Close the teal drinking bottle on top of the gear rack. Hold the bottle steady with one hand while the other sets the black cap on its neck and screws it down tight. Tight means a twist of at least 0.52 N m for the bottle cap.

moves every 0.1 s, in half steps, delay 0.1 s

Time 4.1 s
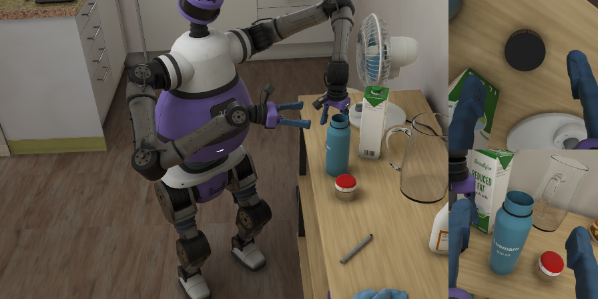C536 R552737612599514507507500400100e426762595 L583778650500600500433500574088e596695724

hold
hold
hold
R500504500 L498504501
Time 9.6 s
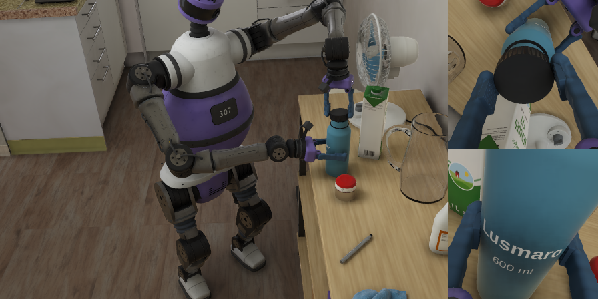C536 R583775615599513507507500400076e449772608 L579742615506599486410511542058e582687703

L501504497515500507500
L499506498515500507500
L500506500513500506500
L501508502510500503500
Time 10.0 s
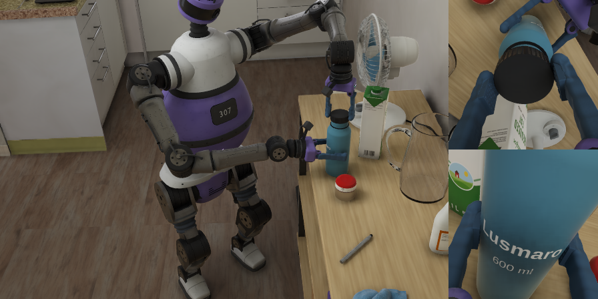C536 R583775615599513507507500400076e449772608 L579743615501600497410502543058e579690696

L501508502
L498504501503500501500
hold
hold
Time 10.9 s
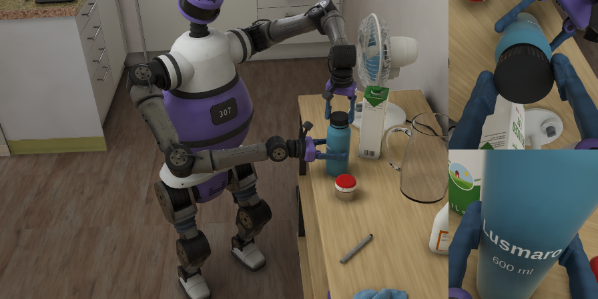C536 R583775615599513507507500400076e449772608 L579745615500600500410500543058e579692695

L500504500500512500500
R500500500 L500506500500532500500
L500504500500556500500
L500504500500578500500
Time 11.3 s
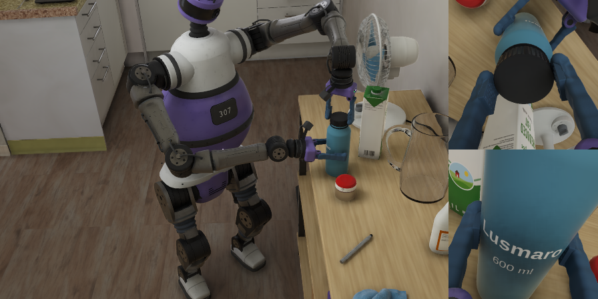C536 R583775615599513507507500400076e449772608 L579746615500600500422500563058e580693695

L502504499500590500500
L502506499500592500500
L502504499500592500500
L502504499500594500500
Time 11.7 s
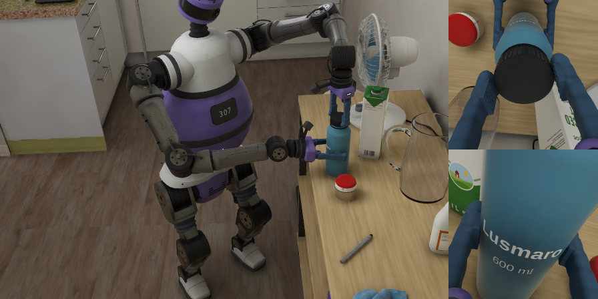C536 R583775615599514507507500400076e449772608 L579746615500600500472500596058e581695695

L502506499500594500500
L502506499500592500500
L503504497500592500500
L503504497498594501500
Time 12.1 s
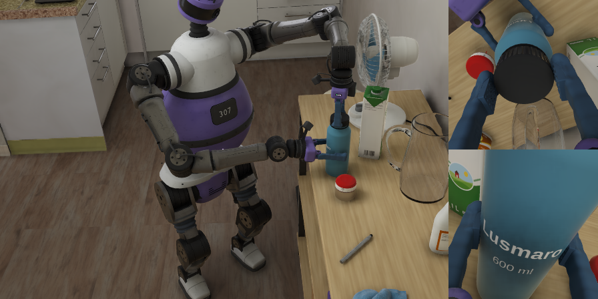C536 R583775615599513507507500400076e449772608 L579746615500600501541500591058e582698695

L501506497498594501500
L501506497498592501500
L501506497498592501500
L501506497498594501500
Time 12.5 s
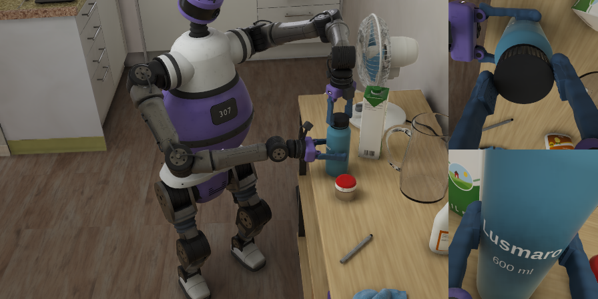C536 R583775615599513507507501400076e448772607 L579746615500600501590500543058e583700694

L501506497498594501500
L500506496500594500500
L500504496500594500500
L499506498498592501500
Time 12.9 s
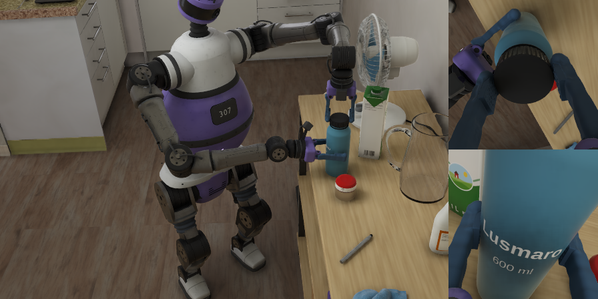C536 R583775615599513507507501400076e448772608 L579746615500600501596500473058e584702694

L501506497498592501500
L501504497500594500500
L499504496500594500500
L499506498500594500500
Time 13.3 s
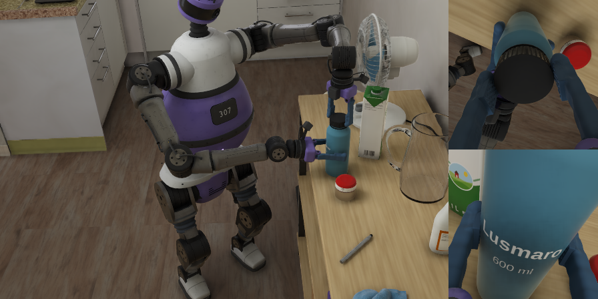C536 R583775615599513507507500400076e448772608 L579746615500600500556500417058e584704694

L499506498500594500500
L499504498500592500500
L499504498500588500500
L499504498498578501500
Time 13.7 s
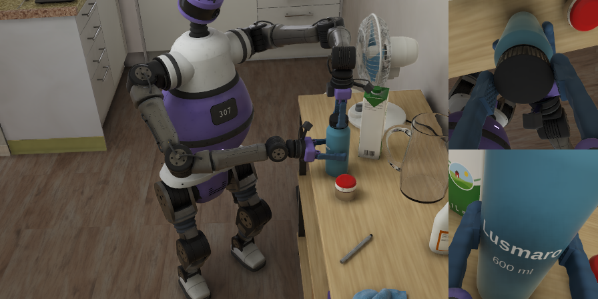C536 R583775615599513507507500400076e448772608 L579746615500600501490501401058e585706693

L499504498498562501500
L499506498498546501500
L499504498500530500500
L498504501500518500500
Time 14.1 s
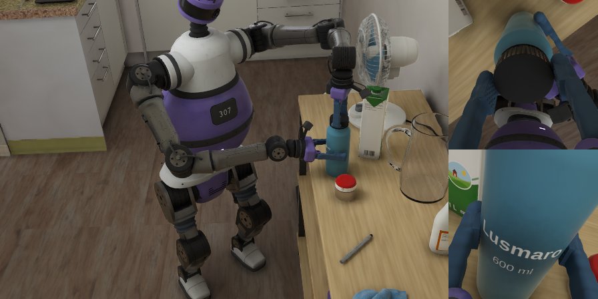C536 R583775615599514505505499400076e448773609 L579746615500600500452500412058e585707693

hold
L500504500
hold
L499504498500508500500
L499504498500514500500
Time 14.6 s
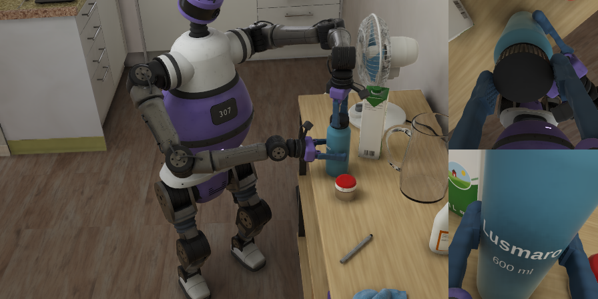C536 R583775615599514505505499400076e449774609 L579746615500600500449500414057e585707693

L500504500498516501500
L500504500498514501500
hold
hold
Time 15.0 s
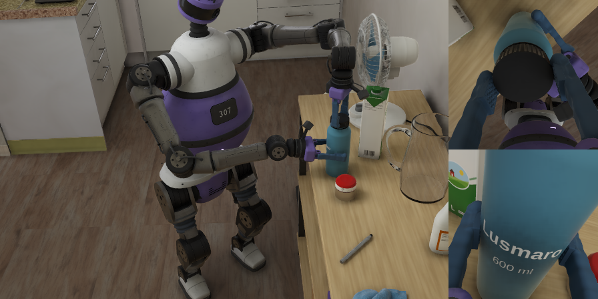C536 R583775614599514504504499400076e449775610 L579746615500600500445500417057e585707693

L500500500500500500500
hold
hold
hold
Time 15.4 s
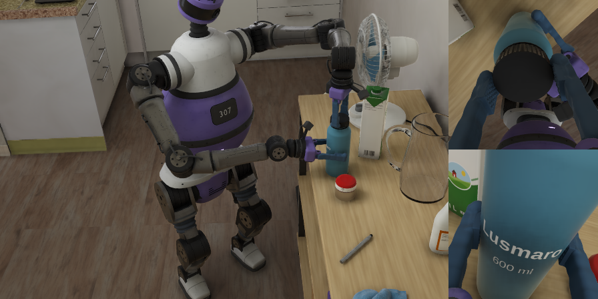C536 R583775615599514505505500400076e449774609 L579746615500600500446500416057e585707693

R500500504500496500524 L499500498498504501531
hold
hold
hold
hold
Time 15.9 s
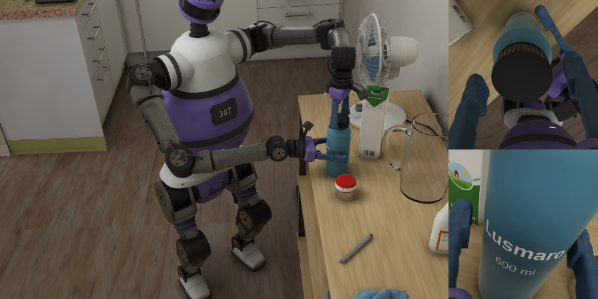C536 R583776615599514506507500400100e449773608 L579746615500600500445500417088e585707693

hold
R494498500 L501494502500502500500
R471496498 L499470503502506499500
R445492495 L497444508502506499500
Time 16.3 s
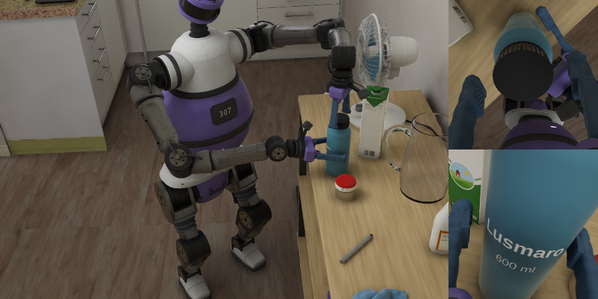C536 R582775615599514507507500400100e448772608 L579745615500600500444500417088e585707693

R422488493 L488432519
R416484493 L484436532e501460525
R423480495 L486450535e505460530
R437478496 L488468530e506474526
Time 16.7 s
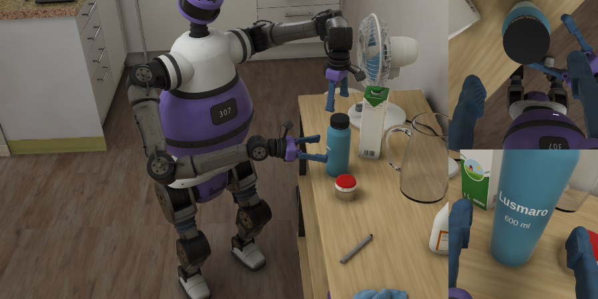C536 R565772614599514507507500400100e434777605 L577731620501600500442500419088e584700695

R451478495 L493486515
R466484496 L499498503501500502500
R482490498
L500500500
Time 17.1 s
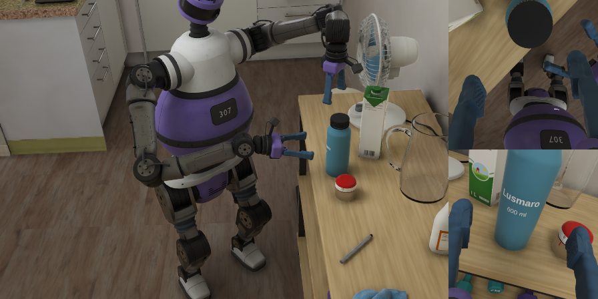C536 R555768613599514507507500400100e423776603 L575728623500600500442500419088e585697699

hold
L500500500
hold
hold
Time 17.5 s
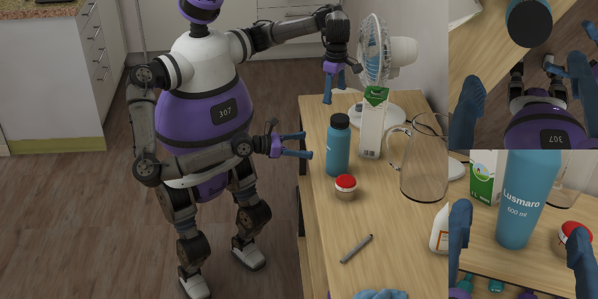C536 R555768613599514507507500400100e422776603 L575728623500600500442500419088e585697699

hold
hold
hold
hold
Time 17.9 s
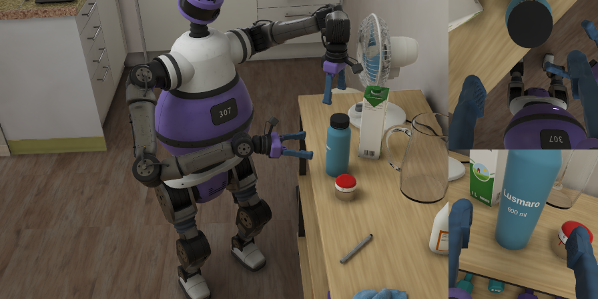C536 R555768613599514507507500400100e422776603 L575728623500600500442500419088e585697699

done
